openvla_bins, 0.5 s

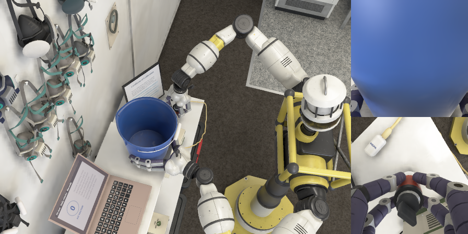R 14 -47 2417, -6 52 85, 61 69 -38, 14, tips 30 -20 233, 29 19 233, -29 27 233, -29 -29 234. L -135 133 1846, -81 -46 36, 59 -67 45, 202, tips 29 126 227, 29 -118 232, -29 -110 237, -29 119 232. Camera 2128, 6 -52 -85

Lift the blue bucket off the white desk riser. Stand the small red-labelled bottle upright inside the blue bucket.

133 94 70 129 128 127 0 128 130 126 128 125 126 128 124 126 128 132 126 198 105 131 125 151 166 255 128 128 128 128 128 128 128 128 128 128 128 128
